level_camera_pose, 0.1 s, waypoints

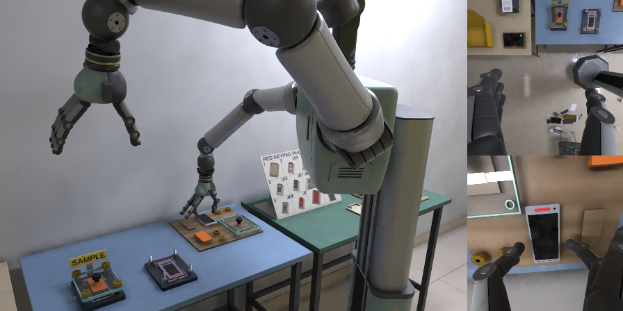R -116 757 1617, -2 100 -1, -84 -2 -55, 66, tips 0 -43 145, 23 102 129, 0 41 147, -23 102 129. L -264 201 752, -20 97 16, 86 9 50, 126, tips 0 76 145, 23 -74 147, 0 -74 147, -23 -74 147. Base. Camera 1588, 0 29 96, 100 -1 0
R471689654498600499416498445066t500500500i500500500m500500500r500500500 L434550438480597516586509550126t500500500i500500500m500500500r500500500 B500500500

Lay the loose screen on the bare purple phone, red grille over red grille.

R471695654498600499416498445065t500501500
